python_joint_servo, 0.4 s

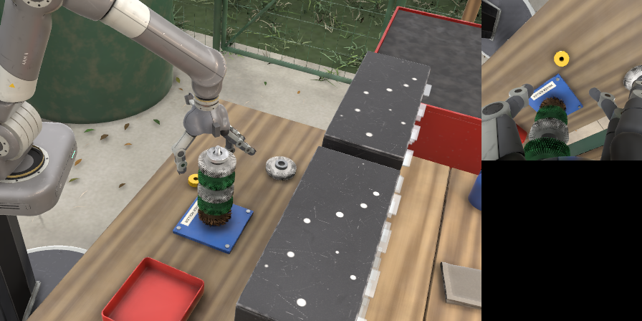R joints 10 15 22 115 -23 60 -29, 517 79 125, 0 0 -100, 87 49 0, 107, tips 0 -66 176, 30 124 157, 0 64 178, -30 124 158. Torso joints 625. Camera 562 -985 1012, 4 77 -64, 100 1 7
arm.servo_j([0.168, 0.259, 0.382, 2.004, -0.403, 1.049, -0.512])
arm.gripper.move(0.107)
arm.move_thumb(0.000, -0.066, 0.176)
arm.move_index(0.030, 0.124, 0.157)
arm.move_middle(0.000, 0.064, 0.178)
arm.move_ring(-0.030, 0.124, 0.158)
torso.move(0.625)

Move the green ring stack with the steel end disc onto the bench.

arm.servo_j([0.211, 0.221, 0.300, 1.859, -0.420, 1.263, -0.407])
arm.gripper.move(0.108)
arm.move_thumb(0.000, -0.067, 0.176)
arm.move_index(0.030, 0.125, 0.157)
arm.move_ring(-0.030, 0.125, 0.157)
